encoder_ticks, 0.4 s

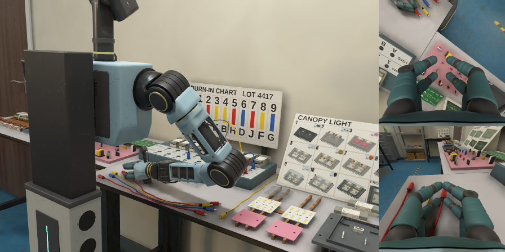R joints 27 35 -86 107 125 -8 -7, 269 125 28, 7 97 -23, 100 -7 0, 0, tips 19 -5 132, 19 8 133, -19 11 132, -19 -9 132. L joints 114 83 -104 114 108 -102 -22, 364 347 234, -17 -12 -98, -57 82 0, 16, tips 19 16 131, 19 -16 131, -19 -16 131, -19 16 131. Torso joints 700. Base. Camera -661 -820 504, 80 56 -22, 58 -81 3
2351,2447,1073,3269,3467,1960,1974,0,19,-5,132,19,8,133,-19,11,132,-19,-9,132,3343,2993,866,3346,3277,883,1798,16,19,16,131,19,-16,131,-19,-16,131,-19,16,131,700,0,0,2048

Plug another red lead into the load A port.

2829,2389,798,3316,3530,1963,2224,0,19,24,114,19,-31,103,-19,-28,105,-19,28,104,3343,2995,866,3347,3277,883,1798,16,19,16,131,19,-16,131,-19,-17,131,-19,16,131,701,0,0,2048
